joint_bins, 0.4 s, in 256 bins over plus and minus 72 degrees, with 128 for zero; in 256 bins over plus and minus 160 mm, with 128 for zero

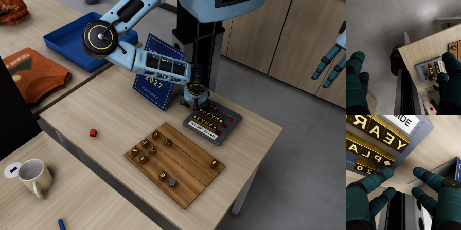R joints 35 72 -82 131 -107 67 -4, 190 -198 75, -36 22 -91, -52 -86 0, 28, tips 19 -22 131, 19 22 131, -19 21 131, -19 -21 131. L joints 93 16 -78 77 -90 103 -29, 510 37 361, 0 0 -100, 0 -100 0, 112, tips 19 66 131, 19 -66 131, -19 -66 131, -19 66 131. Torso joints 746. Base. Camera 811 -626 836, -59 32 -75, 47 88 0

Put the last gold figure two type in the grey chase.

117 159 125 130 139 81 158 63 128 128 128 128 128 128 128 128 128 128 128 128 128 128 128 128 128 128 128 255 128 128 128 128 128 128 128 128 128 128 128 128 128 128 128 128
